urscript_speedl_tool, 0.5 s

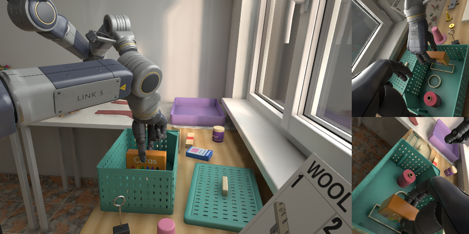R -74 264 517, 0 100 -5, 7 5 100, 25, tips 14 25 124, 24 65 126, 6 66 125, -9 40 59, -20 38 54. L -119 150 671, 0 100 0, -70 0 71, 77, tips 15 0 124, 24 -92 125, 7 -93 125, -10 -40 66, -21 -39 59. Base. Camera 403, 1 30 95, 100 -2 0

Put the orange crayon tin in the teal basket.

speedl(in_tool([0.002, 0.004, 0.099, 0.00, 0.00, 0.00]), a=5) # right
rq_move(228) # right
set_thumb([0.000, 0.000, 0.000]) # right
set_index([0.000, 0.000, 0.000]) # right
set_middle([0.000, 0.000, 0.000]) # right
set_ring([0.000, 0.000, 0.000]) # right
set_little([0.000, 0.000, 0.000]) # right
speedl(in_tool([0.000, 0.000, 0.000, 0.00, 0.00, 0.00]), a=5) # left
rq_move(51) # left
set_thumb([0.000, 0.000, 0.000]) # left
set_index([0.000, 0.000, 0.000]) # left
set_middle([0.000, 0.000, 0.000]) # left
set_ring([0.000, 0.000, 0.000]) # left
set_little([0.000, 0.000, 0.000]) # left
set_base([0.000, 0.000, 0.000])
